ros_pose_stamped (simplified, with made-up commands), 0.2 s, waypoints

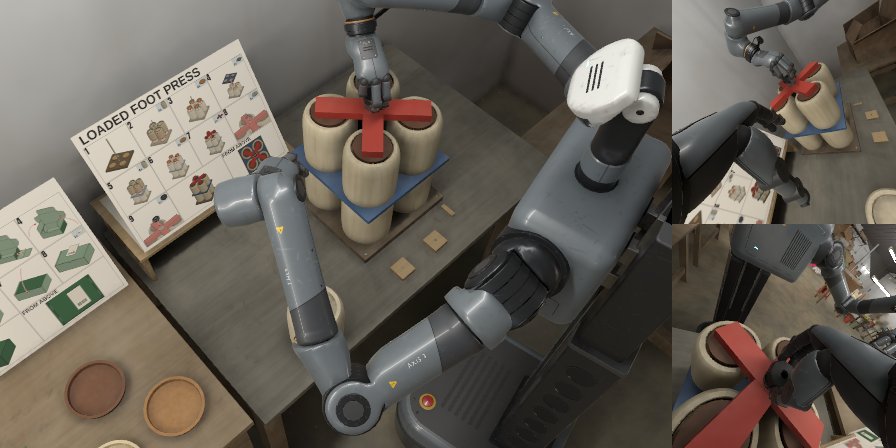R 522 -95 379, 0 0 -100, -77 64 0, 39, tips 16 19 123, 26 75 124, 6 74 124, -14 42 57. L 499 230 402, 5 -17 -98, -30 94 -17, 96, tips 17 13 122, 29 -106 123, 6 -107 124, -13 -40 66. Base. Camera 33 743 1399, 31 -44 -84, -82 -57 0
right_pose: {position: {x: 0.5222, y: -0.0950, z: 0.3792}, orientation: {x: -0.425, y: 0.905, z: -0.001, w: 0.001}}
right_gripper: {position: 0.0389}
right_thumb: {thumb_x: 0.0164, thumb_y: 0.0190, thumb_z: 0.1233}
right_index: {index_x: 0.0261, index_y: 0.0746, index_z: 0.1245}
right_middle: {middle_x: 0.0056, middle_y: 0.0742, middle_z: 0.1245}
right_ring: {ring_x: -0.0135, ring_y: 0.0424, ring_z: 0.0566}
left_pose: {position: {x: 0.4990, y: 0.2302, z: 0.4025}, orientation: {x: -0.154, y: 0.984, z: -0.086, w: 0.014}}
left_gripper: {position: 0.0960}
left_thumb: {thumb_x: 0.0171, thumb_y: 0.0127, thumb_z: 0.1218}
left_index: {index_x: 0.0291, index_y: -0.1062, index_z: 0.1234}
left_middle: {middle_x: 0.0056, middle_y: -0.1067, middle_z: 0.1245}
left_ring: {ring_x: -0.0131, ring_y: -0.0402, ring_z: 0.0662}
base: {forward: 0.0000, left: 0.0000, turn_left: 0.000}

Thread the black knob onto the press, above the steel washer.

right_pose: {position: {x: 0.5219, y: -0.0941, z: 0.3781}, orientation: {x: -0.291, y: 0.957, z: -0.001, w: 0.001}}
right_gripper: {position: 0.0241}
right_thumb: {thumb_x: 0.0175, thumb_y: 0.0401, thumb_z: 0.1183}
right_index: {index_x: 0.0252, index_y: 0.0654, index_z: 0.1227}
right_middle: {middle_x: 0.0056, middle_y: 0.0643, middle_z: 0.1215}
right_ring: {ring_x: -0.0135, ring_y: 0.0432, ring_z: 0.0567}
left_pose: {position: {x: 0.4988, y: 0.2299, z: 0.4028}, orientation: {x: -0.154, y: 0.984, z: -0.086, w: 0.014}}
left_thumb: {thumb_x: 0.0172, thumb_y: 0.0126, thumb_z: 0.1218}
left_index: {index_x: 0.0294, index_y: -0.1058, index_z: 0.1229}
left_middle: {middle_x: 0.0056, middle_y: -0.1068, middle_z: 0.1245}
left_ring: {ring_x: -0.0133, ring_y: -0.0402, ring_z: 0.0663}
base: {forward: -0.0001, left: 0.0000, turn_left: -0.001}
